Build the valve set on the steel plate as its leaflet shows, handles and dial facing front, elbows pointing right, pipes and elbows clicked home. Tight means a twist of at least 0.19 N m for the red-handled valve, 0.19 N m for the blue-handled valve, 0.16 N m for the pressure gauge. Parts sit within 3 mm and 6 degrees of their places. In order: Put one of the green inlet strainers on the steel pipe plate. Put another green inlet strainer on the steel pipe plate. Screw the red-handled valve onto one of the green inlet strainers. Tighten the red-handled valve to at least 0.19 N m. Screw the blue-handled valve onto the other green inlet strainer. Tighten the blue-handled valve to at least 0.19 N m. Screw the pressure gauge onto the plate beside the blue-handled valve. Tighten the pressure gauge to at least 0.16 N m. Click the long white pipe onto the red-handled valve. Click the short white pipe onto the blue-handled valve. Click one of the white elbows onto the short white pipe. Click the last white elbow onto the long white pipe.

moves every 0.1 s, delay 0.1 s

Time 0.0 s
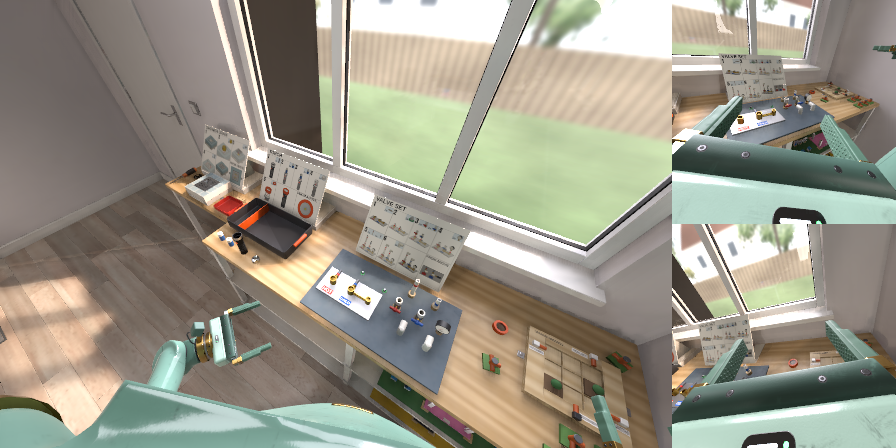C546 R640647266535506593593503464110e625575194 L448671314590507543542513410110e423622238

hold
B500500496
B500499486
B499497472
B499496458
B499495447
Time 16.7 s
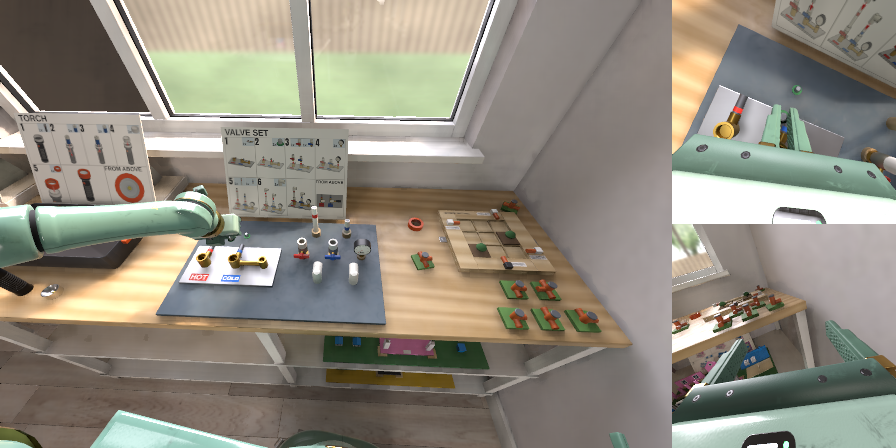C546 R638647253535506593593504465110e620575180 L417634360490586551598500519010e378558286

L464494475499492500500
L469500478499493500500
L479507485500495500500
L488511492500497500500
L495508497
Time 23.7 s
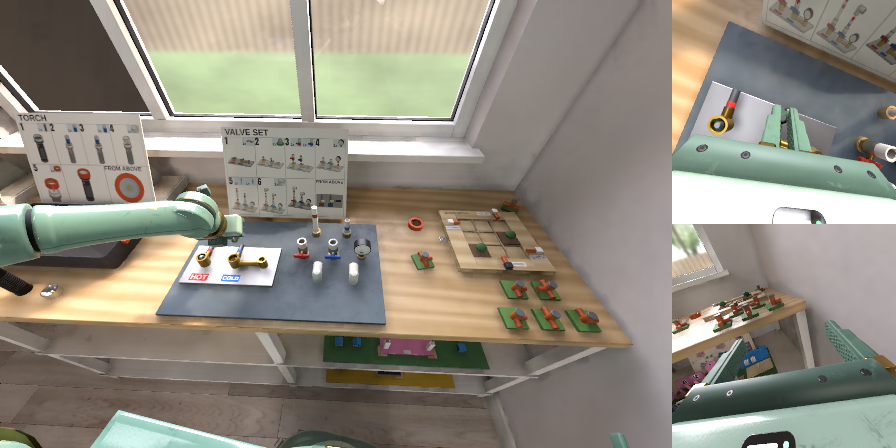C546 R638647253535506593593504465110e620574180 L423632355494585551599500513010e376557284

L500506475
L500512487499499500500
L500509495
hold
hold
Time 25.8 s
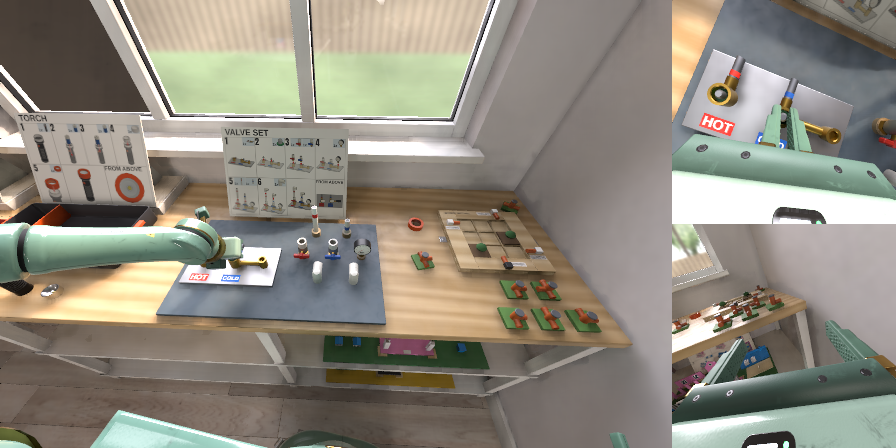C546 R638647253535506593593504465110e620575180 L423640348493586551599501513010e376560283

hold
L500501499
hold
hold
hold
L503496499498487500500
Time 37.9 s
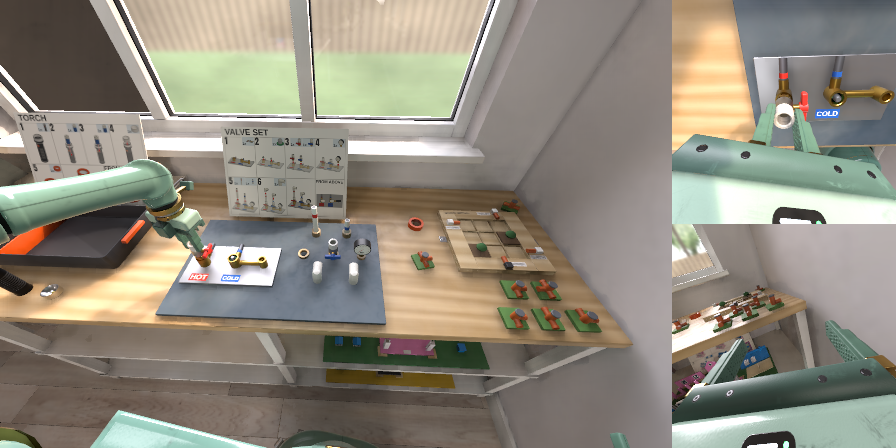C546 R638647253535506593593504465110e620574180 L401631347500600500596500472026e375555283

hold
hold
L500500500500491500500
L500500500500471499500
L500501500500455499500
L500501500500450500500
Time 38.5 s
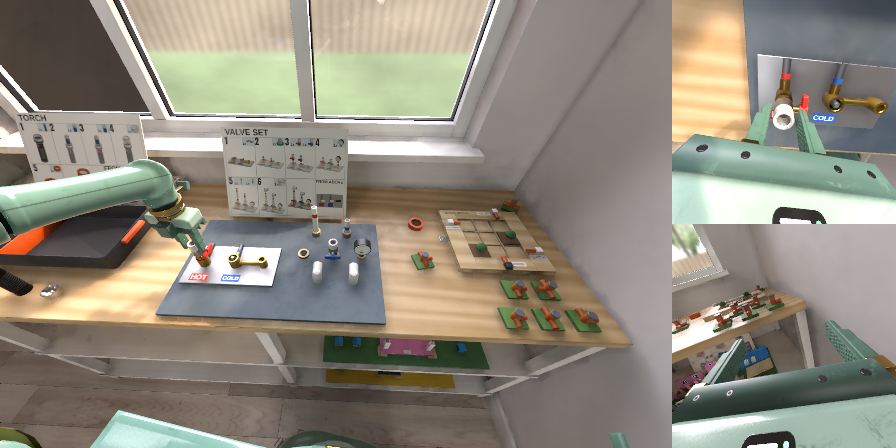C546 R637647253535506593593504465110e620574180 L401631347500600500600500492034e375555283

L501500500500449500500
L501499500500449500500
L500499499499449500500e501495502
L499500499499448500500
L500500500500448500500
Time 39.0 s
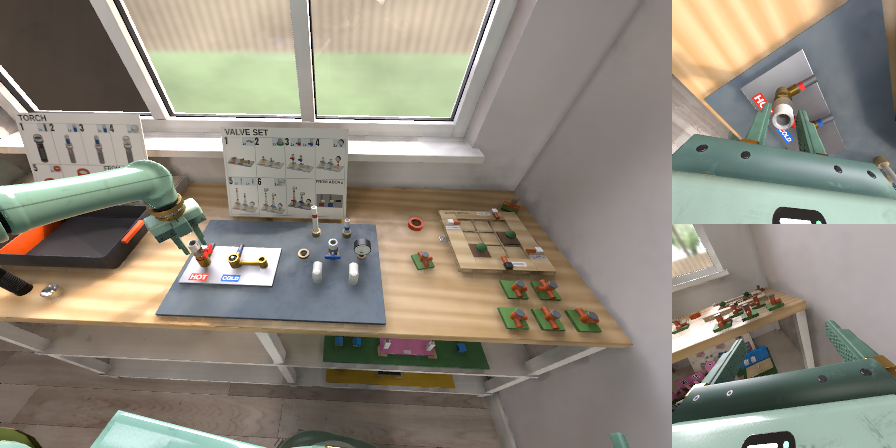C546 R638647253535506593593504465110e620574180 L401632347500600500563500578034e375554284

L500500500500448500500
L500499500499449500500
L500499500499449500500e501495502
L500500500500449500500
L500500500500449500500
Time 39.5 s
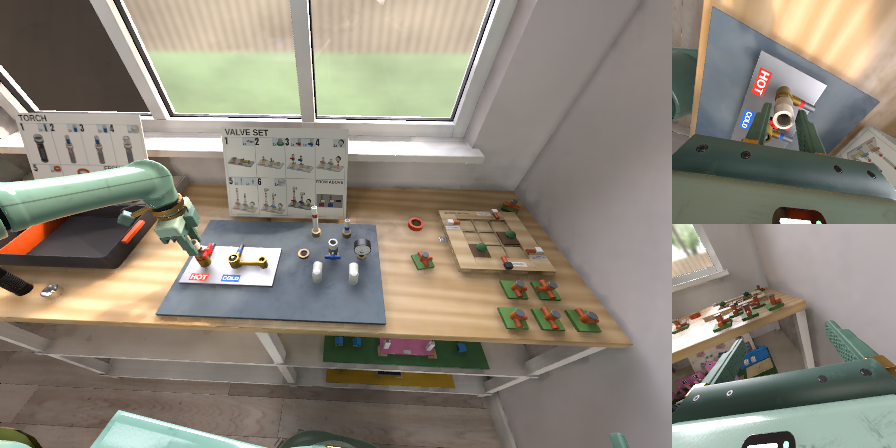C546 R637647253535506593593504465110e620574180 L401632347500600500461500592034e376552284

L499500499500448500500
L500499499500449500500
L500499500499449500500e501495501
L500500500499449500500
L500500500500448500500
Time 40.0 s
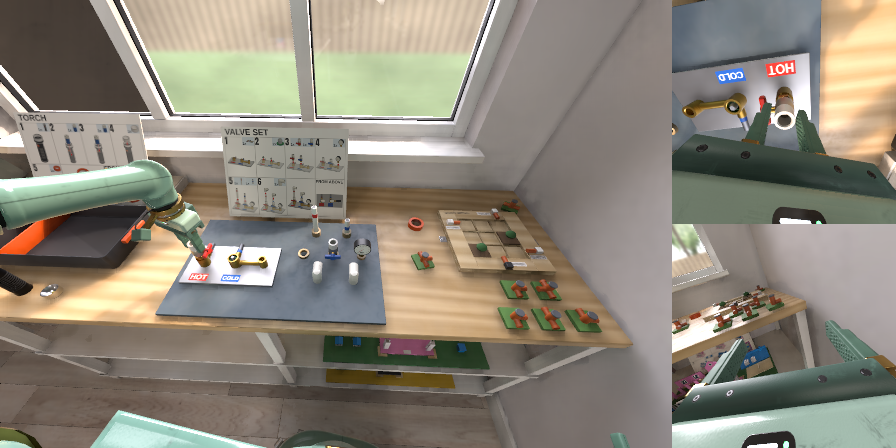C546 R638647253535506593593504465110e620574180 L401631347500600500404500529034e376550285

L500500500500448500500
L500499500500448500500
L500499499500449500500e501494502
L501500499500449500500
L500500500500449500500
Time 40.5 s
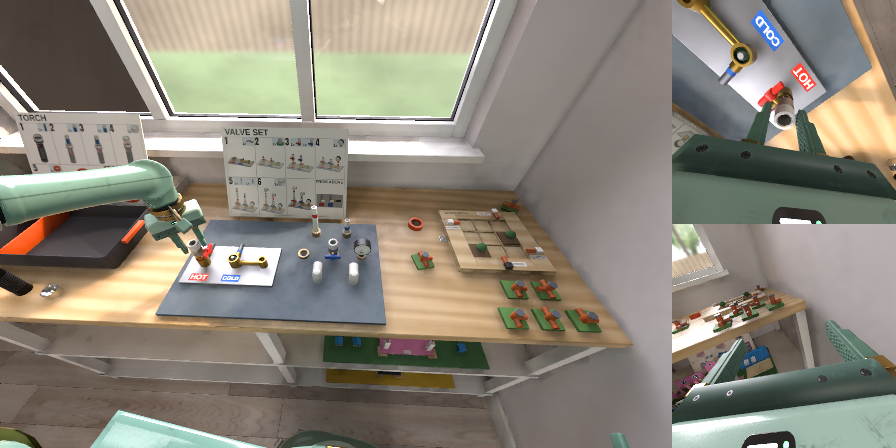C546 R637647253535506593593504465110e620574180 L401632347500600500423500436034e376549285

L500500500500456500500
L500499500500477500500
hold
L500499500500499500500
L500500500500500500480
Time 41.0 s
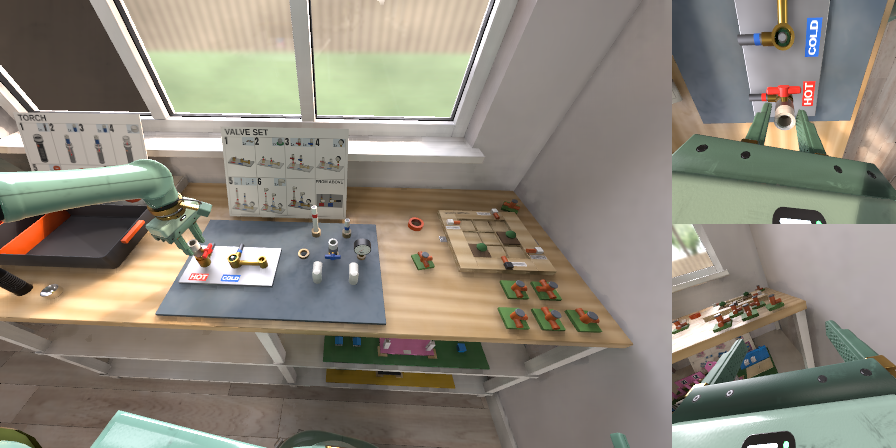C546 R637647253535506593593504465110e620574180 L401631347500600500473500404034e377548286

hold
hold
hold
L500500500501508499500
L500500500501528499500
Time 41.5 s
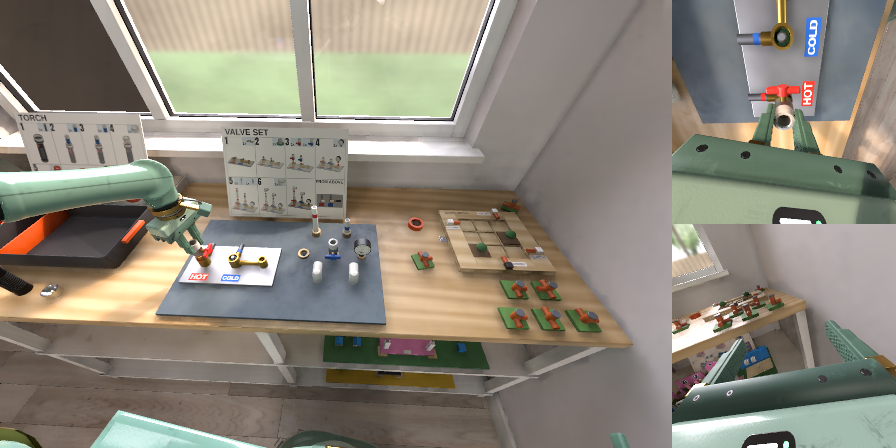C546 R637647253535506593593504465110e620574180 L401632347500600500471500404024e377548286

L500500501500545500500
L500500501500551500500e500500499
L500500501500551499500
L500500501500551499500
L500500501500552499500
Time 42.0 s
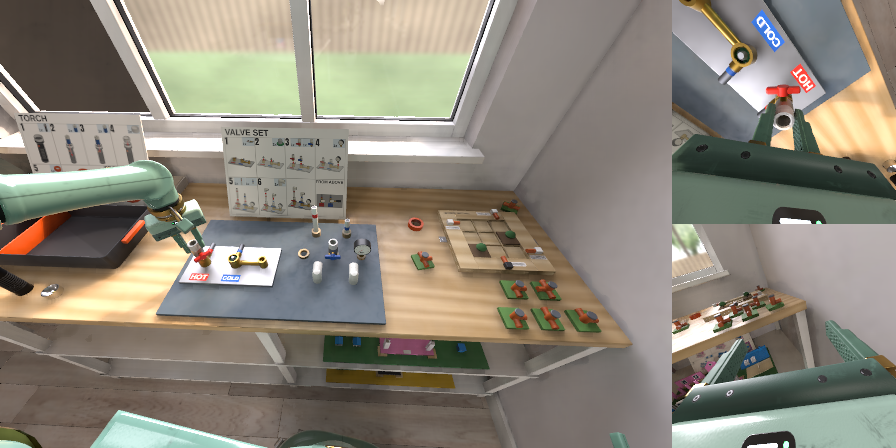C546 R638647253535506593593504465110e620575181 L401632347500600500413500450024e376549286

L500500501500552499500
L501500501500552499500
L501500501500551499500
L501500501500551499500e500500500
L501500501500552499500
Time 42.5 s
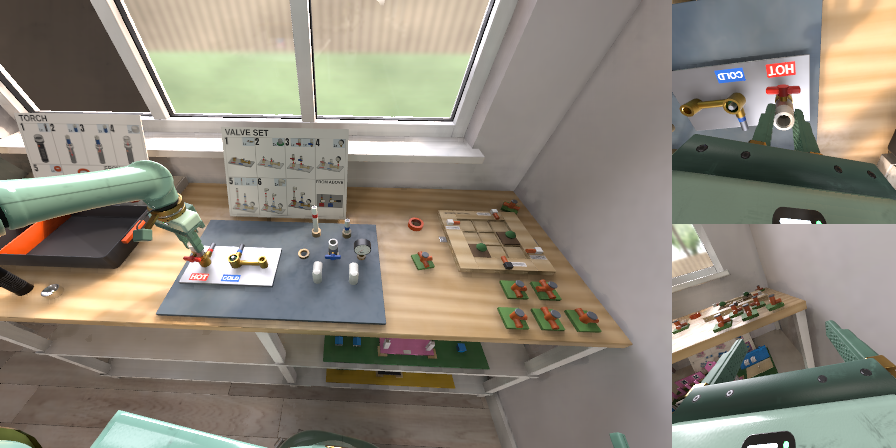C546 R638647253535506593593504465110e620575181 L401632347500600500415500553024e376551285

L501500501500552499500
L501500501500551499500
L501500500500551499500
L501500500500551499500
L501500500500552499500e500500500
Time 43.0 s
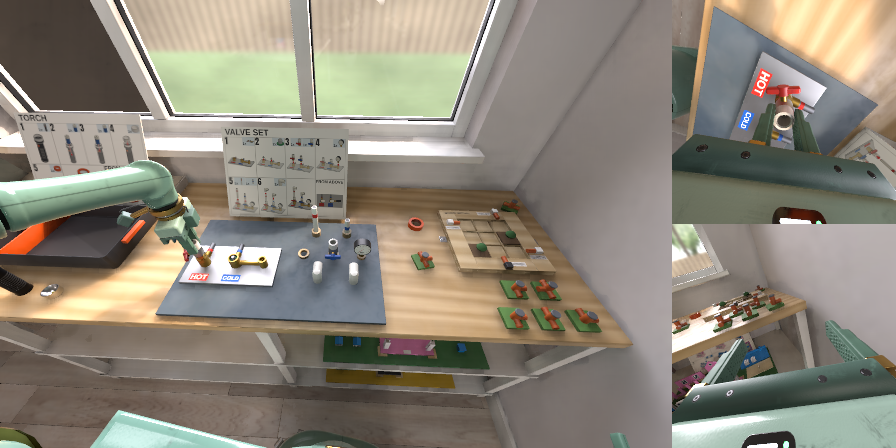C546 R638647253535506593593504465110e620574180 L401632347500600500497500600024e376553284

L501500500500552499500
L501500500500552500500
L501500500500551500500
L501500500500551500500
L501500500500551500500
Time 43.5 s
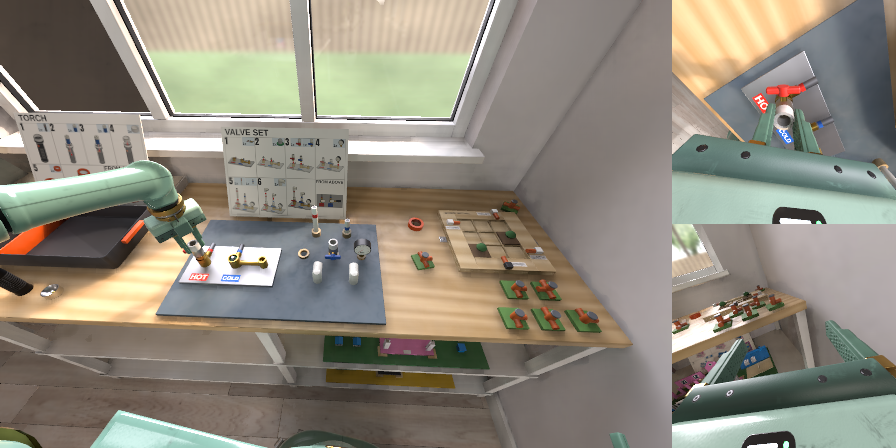C546 R638647253535506593593504465110e620575180 L401632347500600500576500565024e376554284

L501500499500552500500
L501500499500551500500e500500500
L501500499500544500500
L501500499500523500500
hold
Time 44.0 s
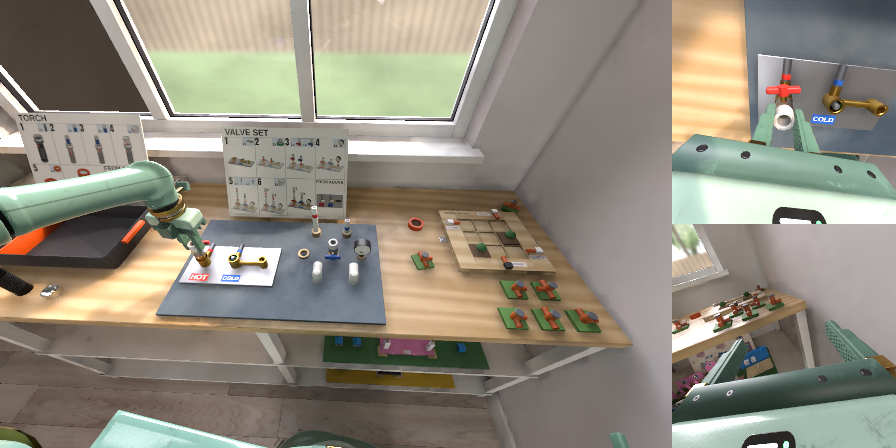C546 R638647253535506593593504465110e620575180 L401632347500600500598500478024e376555283

L500500499500501500500
hold
hold
L500500499500499500510
hold
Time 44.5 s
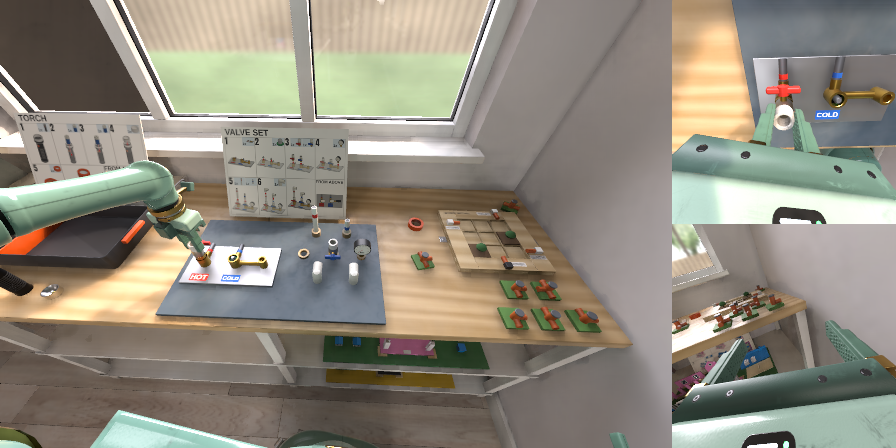C546 R638647253535506593593504465110e620575180 L401632347500600500596500472034e375555283

hold
L500499500500500500500
L500499500500492500500
L500500500500472500500
L500500500500455500500
L500500501500449500500
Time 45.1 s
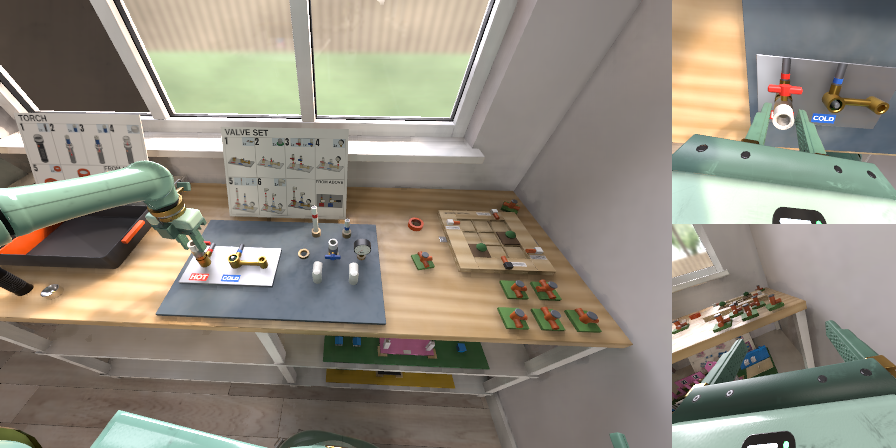C546 R638647253535506593593504465110e620575180 L401632347500600500600500501034e375555283

L500499500500449500500
L500499500500449500500e500495501
L500500500500449500500
L500500500500448500500
L500500499499448500500
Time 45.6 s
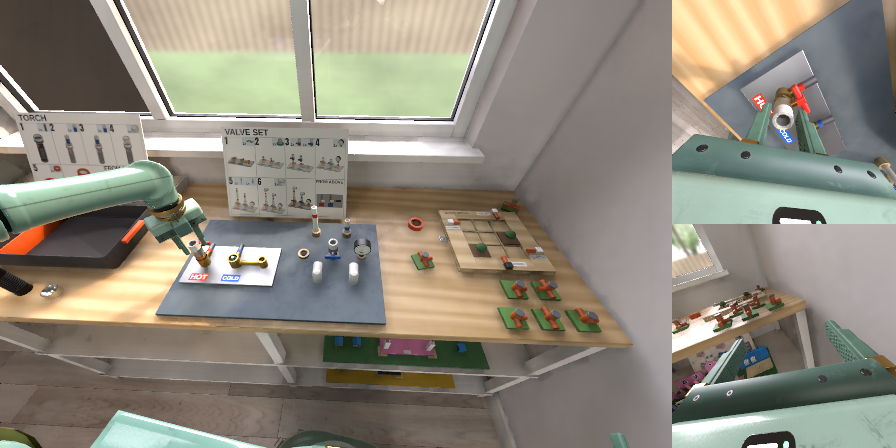C546 R637647253535506593593504465110e620574180 L401632348500600500555500583034e376553284

L500499499499449500500
L500499500500449500500e501495502
L500500500500448500500
L500500500500449500500
L500499500500449500500
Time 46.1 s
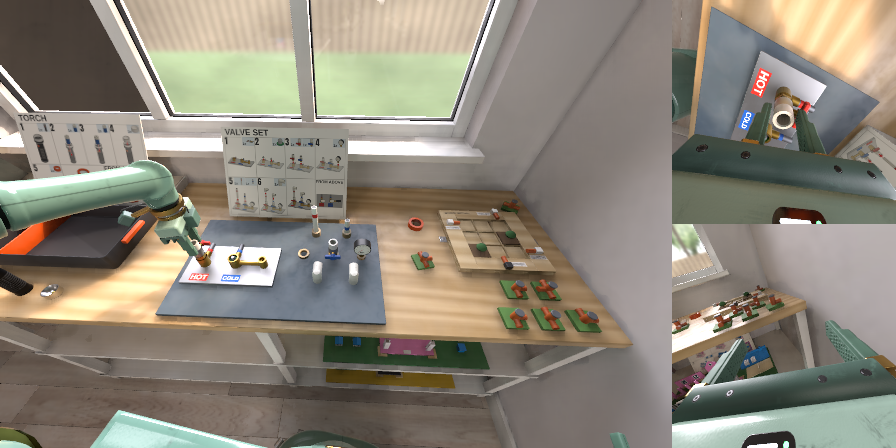C546 R638647253535506593593504465110e620574180 L401632347500600500470500595034e376552285

L501499500500449500500
L500500499500448500500
L500500499500449500500e501495502
L500499500500448500500
L500499501500448500500
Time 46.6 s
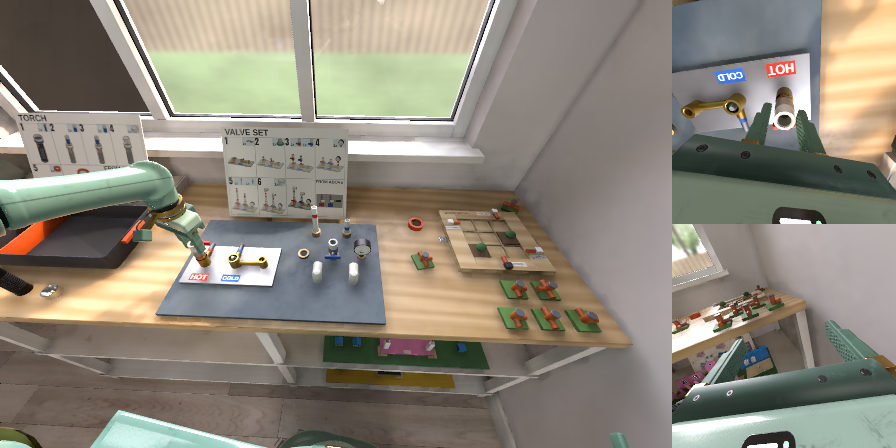C546 R638647253535506593593504465110e620574180 L401632347500600500404500529034e376551285

L500500500500449499500
L500500499500449499500
L500500499500449500500e501495502
L500499500500448500500
L500499500500448500500
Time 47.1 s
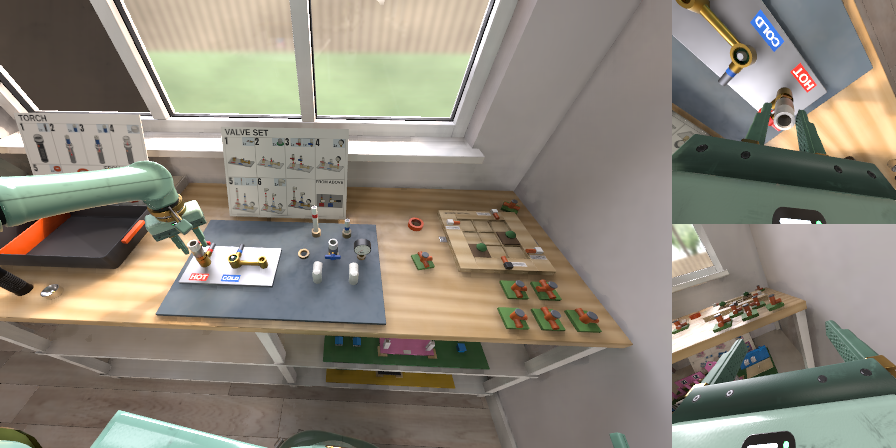C546 R638647253535506593593504465110e620574180 L401632347500600500423500436034e376549286

L500500500500456500500
L500500500500477500500
hold
hold
L500499500500500500480
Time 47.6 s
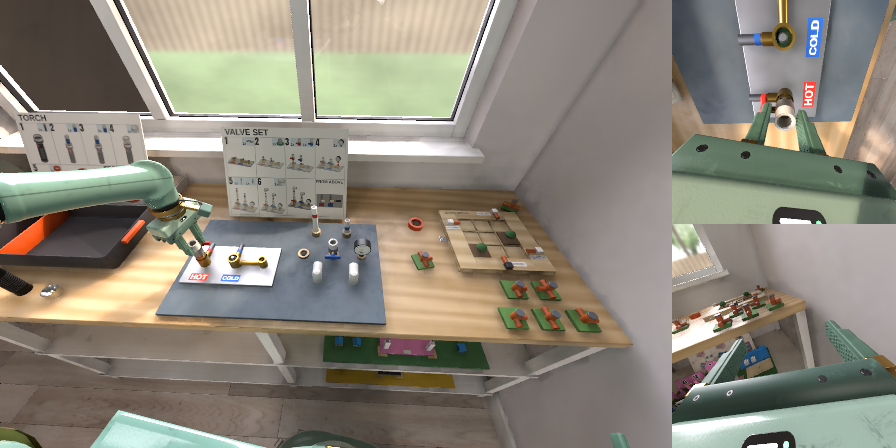C546 R637647253535506593593504465110e620574180 L401632347500600500473500404034e377548286

hold
hold
hold
L500499501500509500500
L500499501500529500500
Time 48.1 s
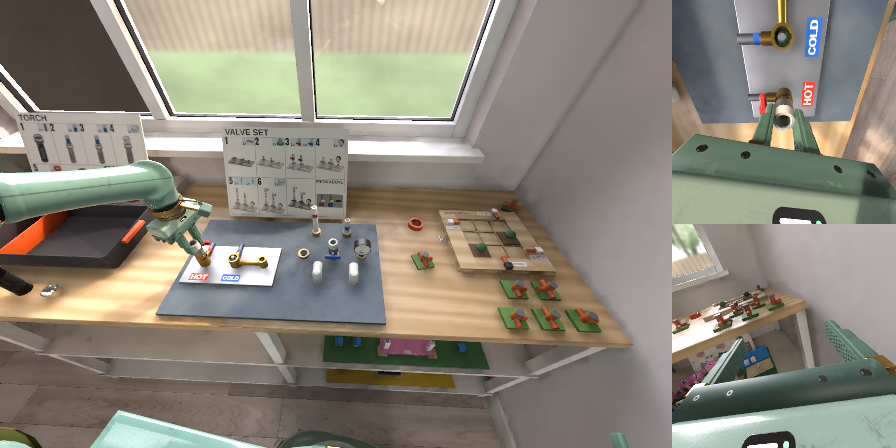C546 R638647253535506593593504465110e620574180 L401632347500600500471500404024e377548286

L500500501500545499500
L500500501500551499500e500501500
L500500501500552500500
L501500501500552500500
L501500501500552499500
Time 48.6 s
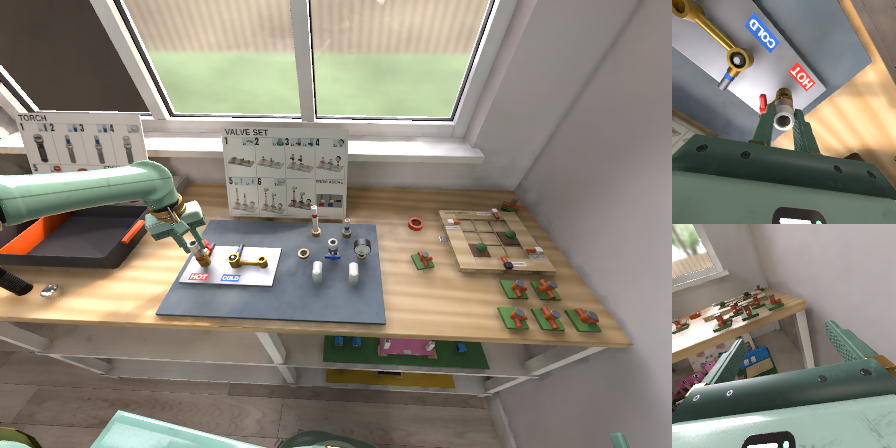C546 R638647253535506593593504465110e620574180 L401632347500600500406500467024e376550285

L501500501500553499500
L501500501500553500500
L501500501500552500500e500501499
L501500501500552499500
L501500501500552500500
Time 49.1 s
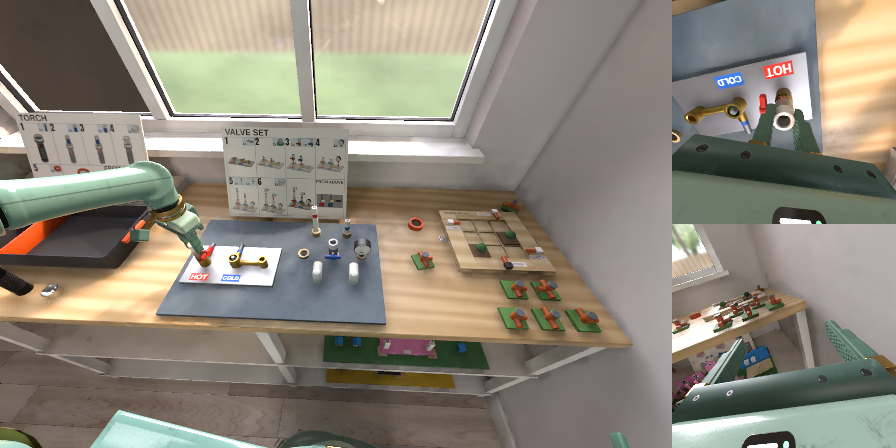C546 R638647253535506593593503465110e620575180 L401632347500600500415500552024e376551285

L501500501500553500500
L501500501500553500500
L502500501500552500500e500500500
L502500501500552500500
L502500501500552500500
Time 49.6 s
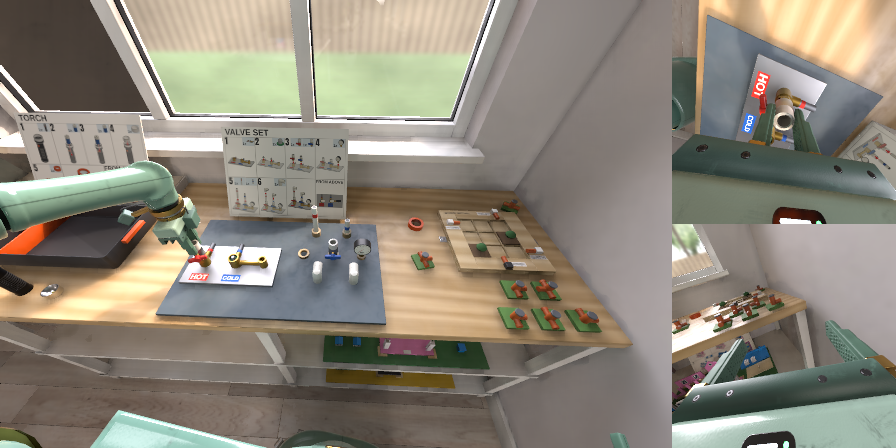C546 R638647253535506593593504465110e620574180 L401632347500600500497500600024e376552284

L502500500500552500500
L502500500500552500500
L502500500500553500500
L501500500500553500500e500500499
L501500500500552500500
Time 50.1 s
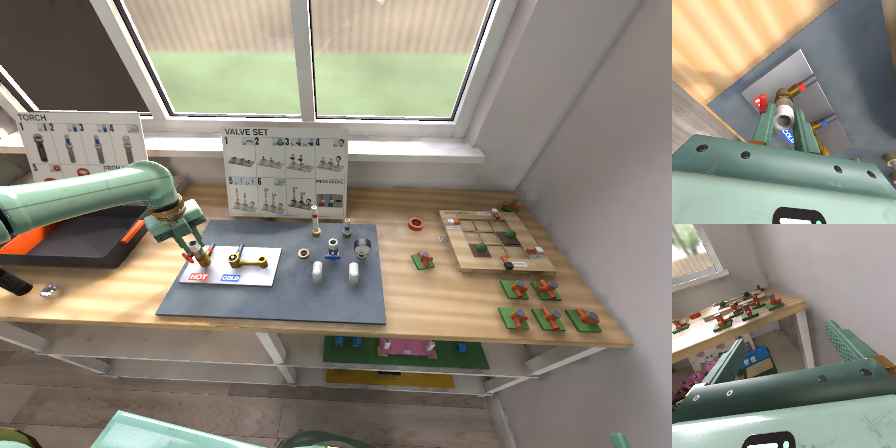C546 R638647253535506593593503465110e620574180 L401632347500600500587500550024e376554284

L501500500500552500500
L501500500500553500500
L501500500500544500500
L501500500500523500500
hold
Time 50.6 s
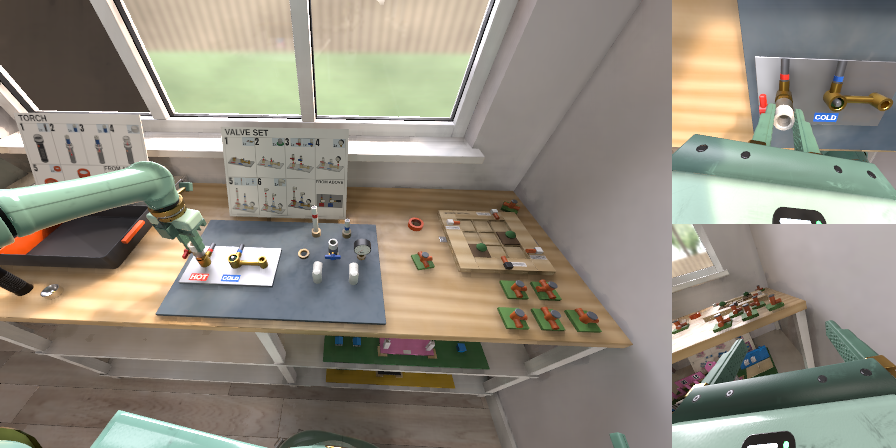C546 R638647253535506593593504465110e620575180 L401632348500600500597500474024e376556284

hold
L501500500500500500510
L501500500500500500509
L500500499500499500500
L499499499500482500500
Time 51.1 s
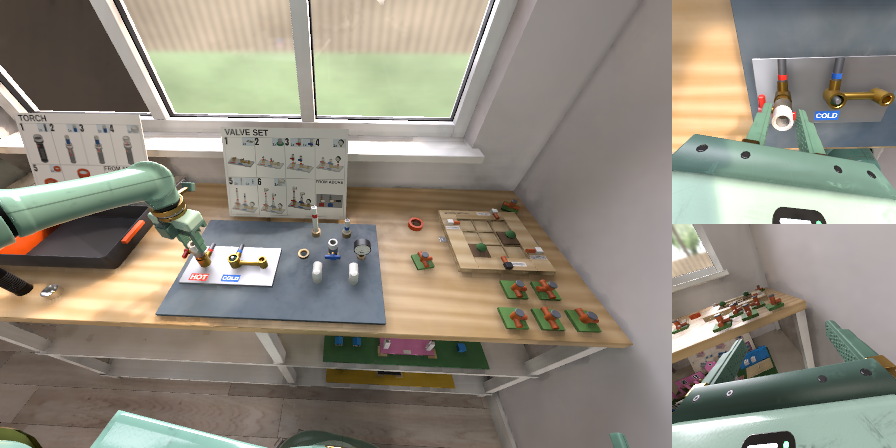C546 R637647253535506593593504465110e620575180 L401633348500600500596500473033e376556284

L499499500500461500500
L500500500500451500500e500495501
L501500500500449500500
L500499500500448500500
L500499500500448500500
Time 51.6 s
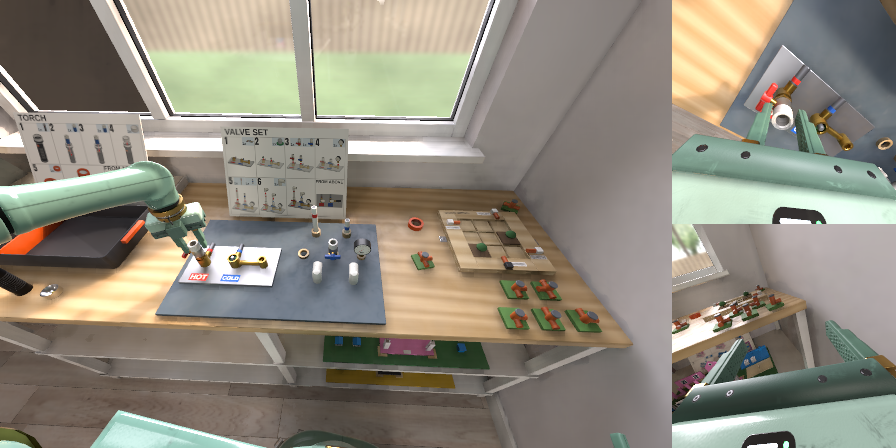C546 R637647253535506593593504465110e620574180 L401632347500600500583500556033e376554284

L500500500500449500500
L500500500500449500500e501495502
L500500500500449500500
L500499499499449500500
L500499499499449500500
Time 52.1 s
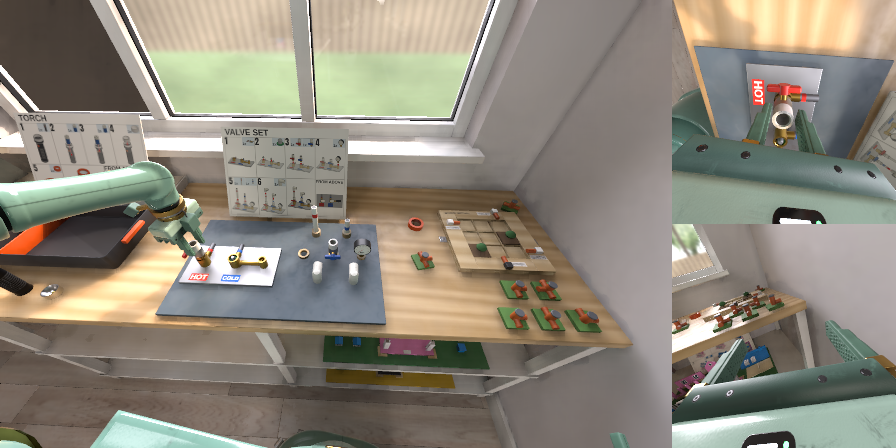C546 R638647253535506593593504465110e620574180 L401632347500600500499500600033e376553285

L500499500500448500500
L500500500500448500500
L500500500500449500500e501495502
L500500500500449500500
L500499500500449500500
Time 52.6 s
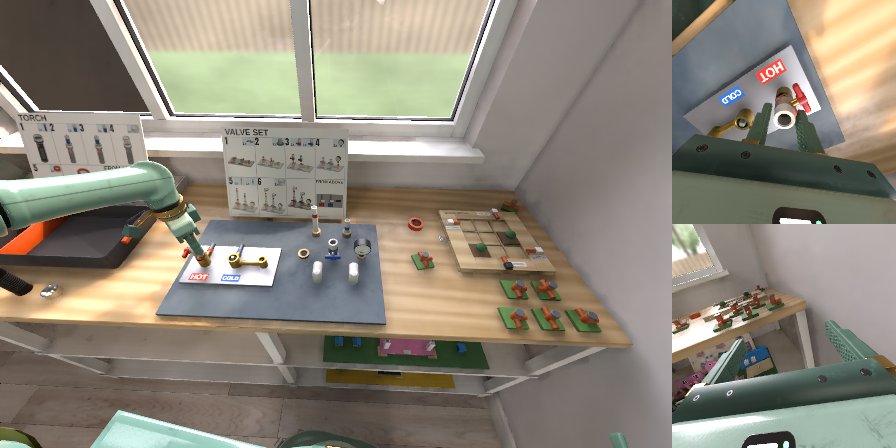C546 R637647253535506593593504465110e620574180 L401632348500600500416500555033e376551285

L500500499500449500500
L500500500500449500500
L500499500500448500500
L500499500500448499500e501494502
L500500499500449499500
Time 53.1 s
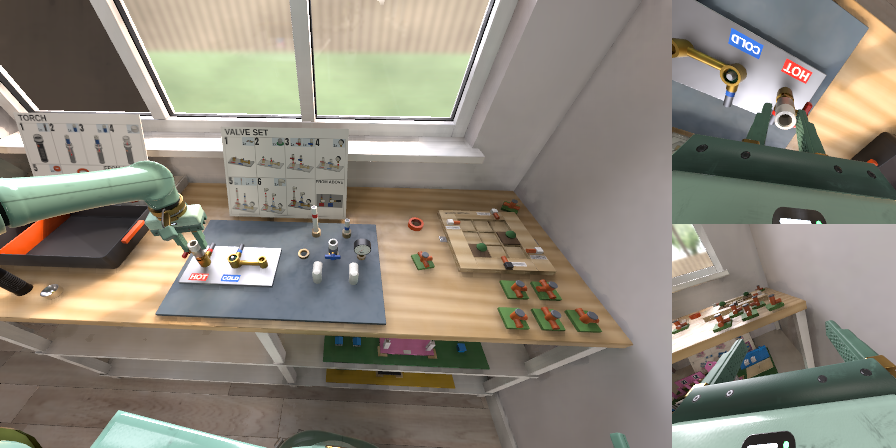C546 R637647253535506593593504465110e620574180 L401632347500600500405500470033e376550285

L500499500500449500500
L500499500500449500500
L500500500500450500500
L500500499500466500500
L500499500500486500500
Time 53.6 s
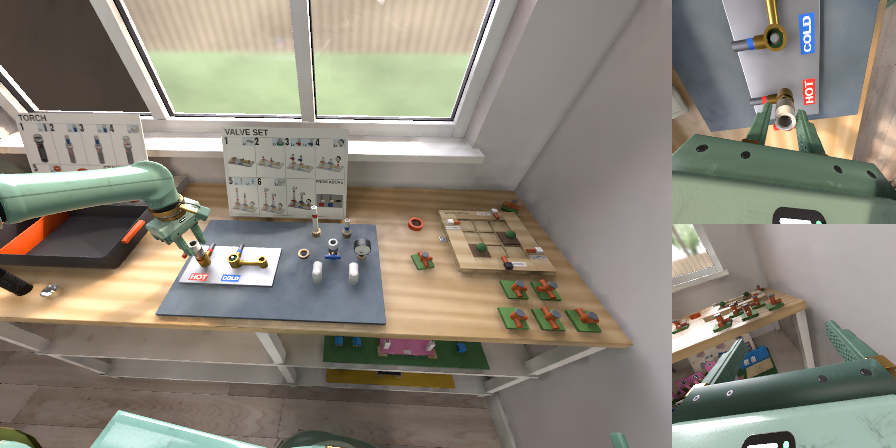C546 R638647253535506593593504465110e620574180 L401632348500600500467500406033e377548286

hold
L500500500500501500481
hold
L500500499500500500500
L500500501
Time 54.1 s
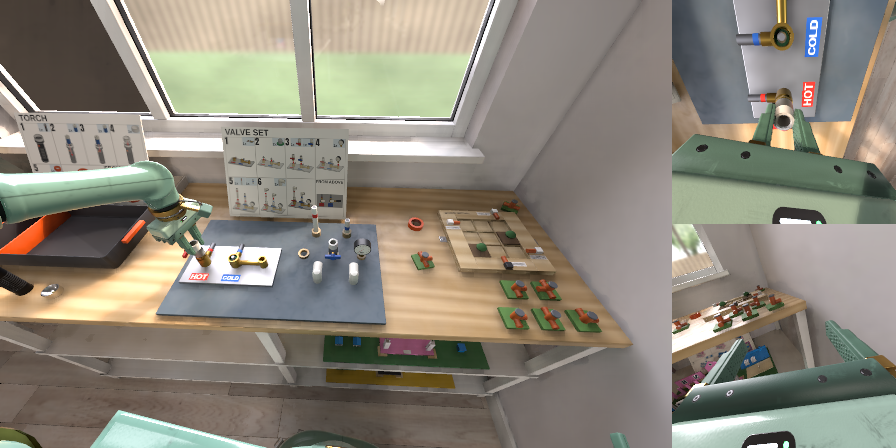C546 R638647253535506593593504465110e620574180 L401632347500600500473500404024e377548286

L500500501500501500500
L500500501500518500500
L500500501500539500500
L500500501500549500500e500501500
L500500501500552500500
L500500501500552500500
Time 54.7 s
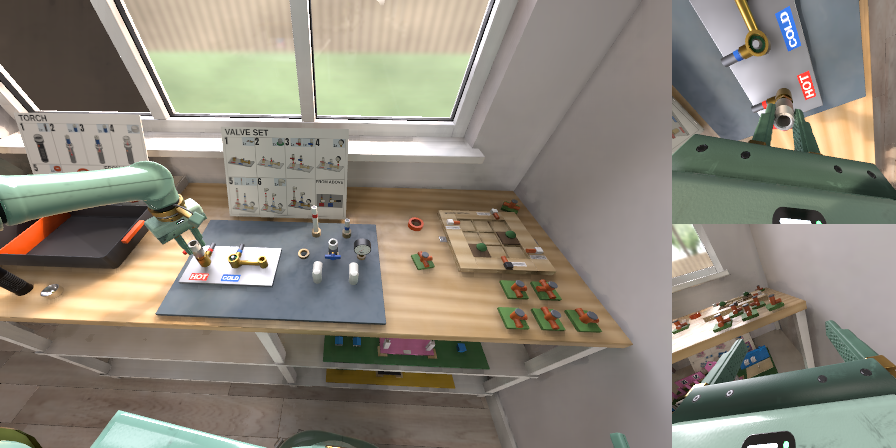C546 R637647253535506593593504465110e620574181 L401632347500600500425500434024e376549286

L501500501500552500500
L501500502500552500500
L501500502500552500500
L501500502500551500500e500500499
L501500502500552499500
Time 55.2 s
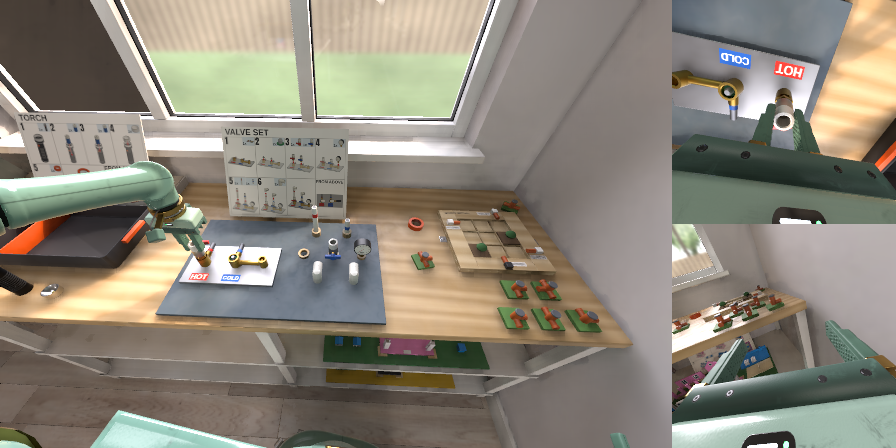C546 R638647253535506593593504465110e620574181 L401632347500600500403500525024e376551285

L501500502500552499500
L502500501500553500500
L502500501500553500500
L502500501500552499500e500501500
L502500501500552499500
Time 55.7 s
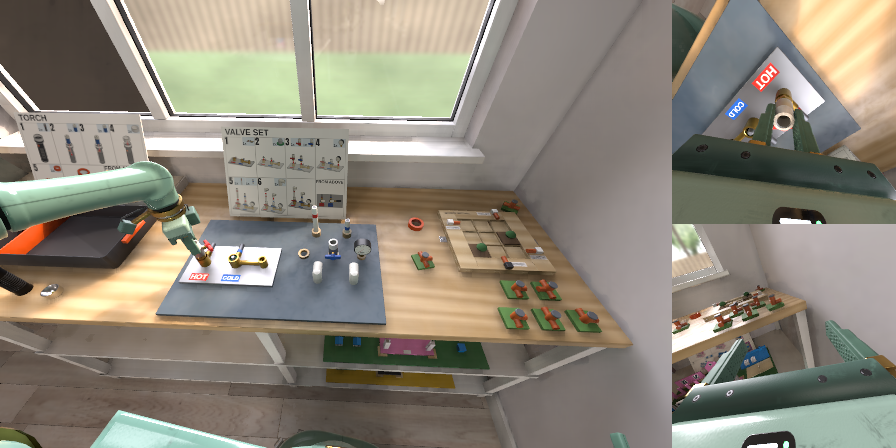C546 R638647253535506593593504465110e620574180 L401632347500600500466500594024e376552284

L502500501500552500500
L502500501500552499500
L502500500500552499500
L502500500500552500500e500501499
L502500500500552500500
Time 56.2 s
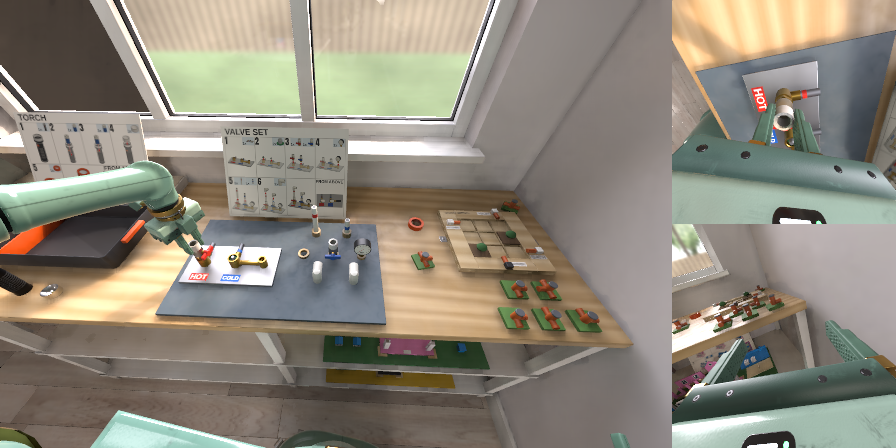C546 R637647253535506593593504465110e620574180 L401632347500600500551500586024e376554284

L502500500500552499500
L502500500500552499500
L502500500500547500500
L502500499500541500500
L501500499500533500500e500499500
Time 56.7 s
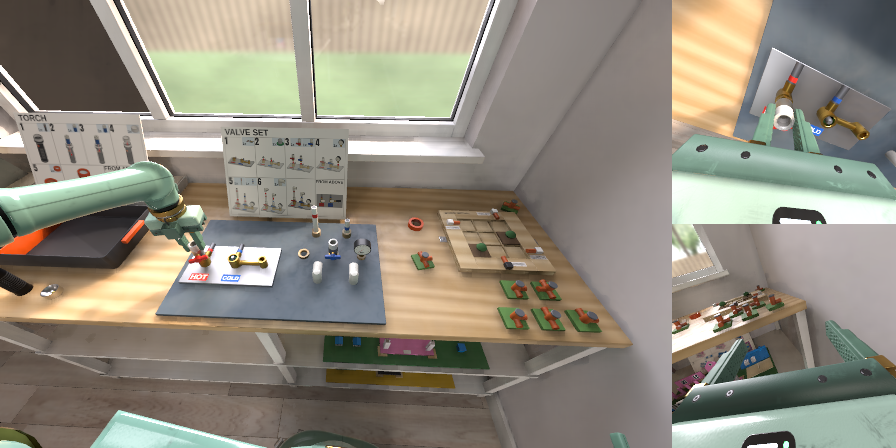C546 R638647253535506593593504465110e620574180 L401633348500600500600500509024e376555284

L501500499500523500500
L501500499500514500500
hold
hold
L501500499500502500517
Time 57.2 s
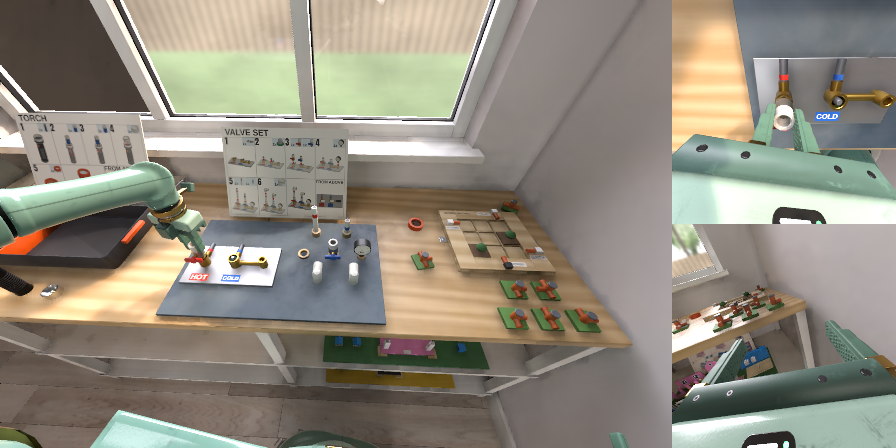C546 R638647253535506593593504465110e620575180 L401633348500600500597500474024e376556284

hold
hold
hold
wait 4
L499500500
hold
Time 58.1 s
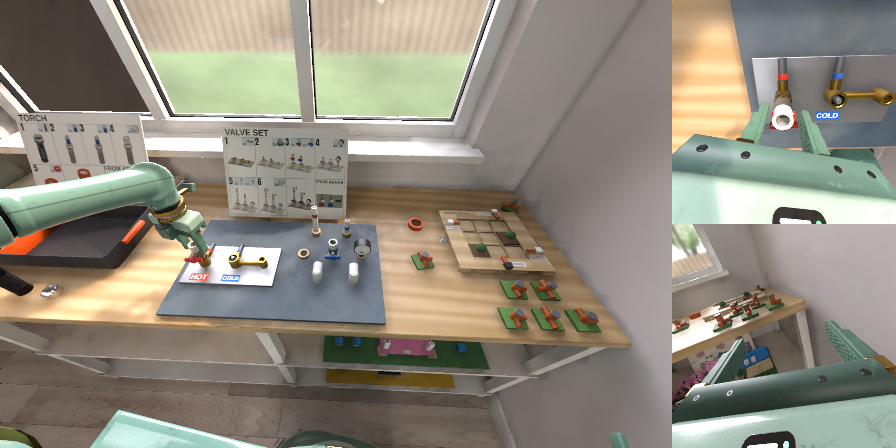C546 R638647253535506593593504465110e620575180 L401633347500600500596500472041e376556284

hold
L500490500500499500500
L502482500500496500500
L512478501500481500500
L524479502500465499500
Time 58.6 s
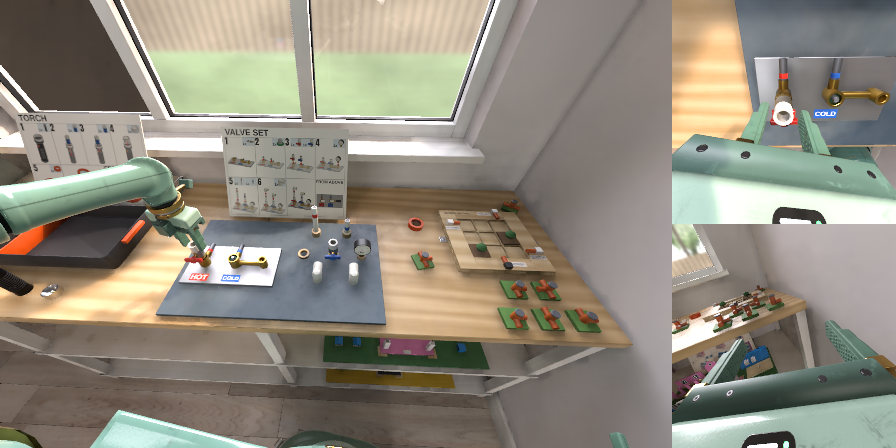C546 R638647253535506593593504465110e620575180 L401629348500600500597500475041e375554283

L532485503500456500500
L535492503499451500500e513493517
L535496503499449500500e514493517
L534497503500449500500e516495518
L535499503500448500500e517495517
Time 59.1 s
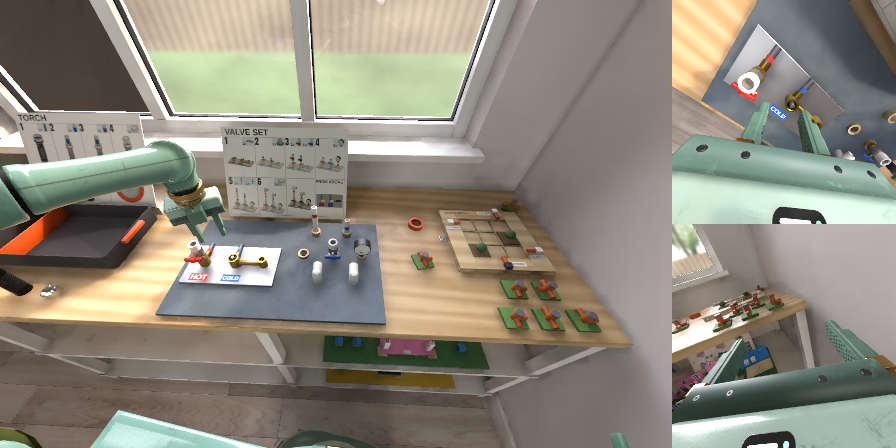C546 R637647253535506593593504464110e620574180 L420622349500600500578500562041e382550292

L535500503500449499500e518495517
L535500503500449499500
L535499503499448500503
L535499502499448500500
L535500502500449500500
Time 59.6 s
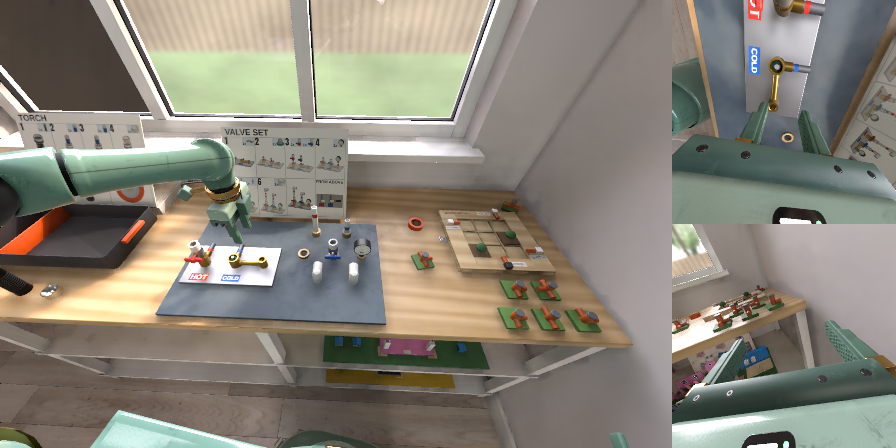C546 R638647253535506593593504464110e620574180 L439622352500600500492500600044e393547301

L535500503500449500500
L535500503500449500500e527490515
L535499503500449499500e528488514
L535499503500448500500
L535500502500448500500
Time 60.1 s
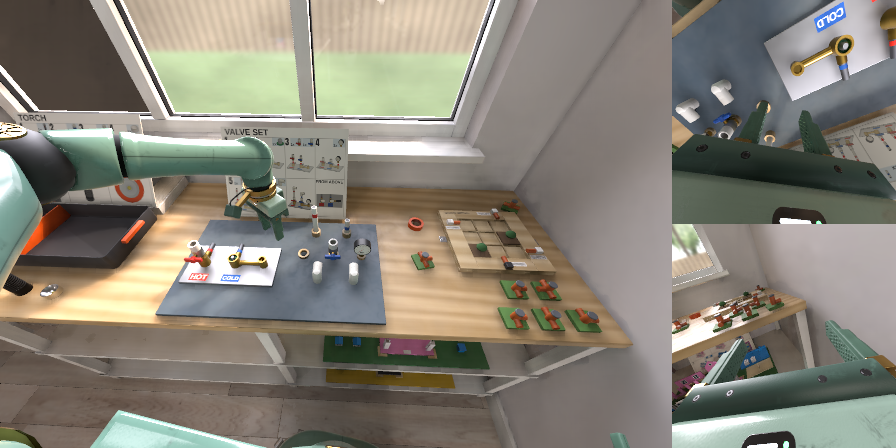C546 R637647253535506593593504465110e620574180 L458622354500600500413500549044e408543310

L535500503500449500500
L534500503500449499500
L535500503500449499500
L535501503500449500500e538492506
L534503502500449500500
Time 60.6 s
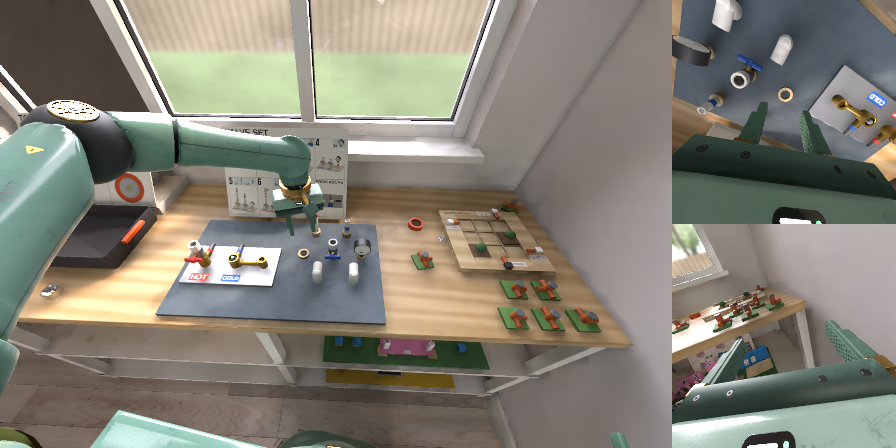C546 R638647253535506593593504464110e620574180 L477623356500600500410500455044e428539315

L533507502501451500500e533505503
L531511503501455500500
L522514502500468500500
L512514501500482500500
L504510499500492499500
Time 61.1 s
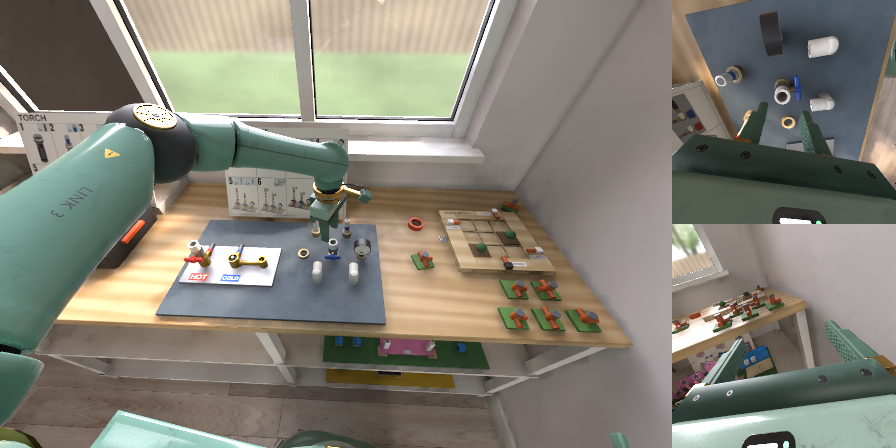C546 R637647253535506593593504464110e620574180 L492627357499600500464500407044e442542316

L501503500501497499500
hold
hold
L499507500500500500500
L499514500500499500500
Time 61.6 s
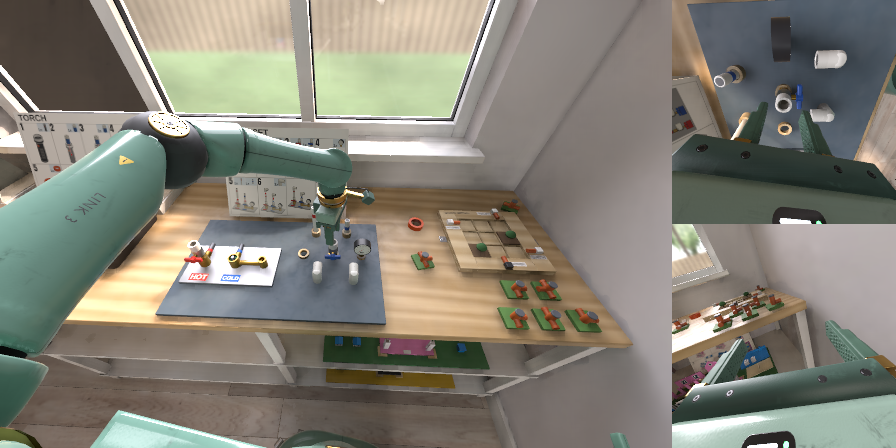C546 R637647253535506593593504465110e620574180 L493630358500600500472500404044e443544316

L499518499
L500518500500499500500
L500516500
L500512500
L500507499
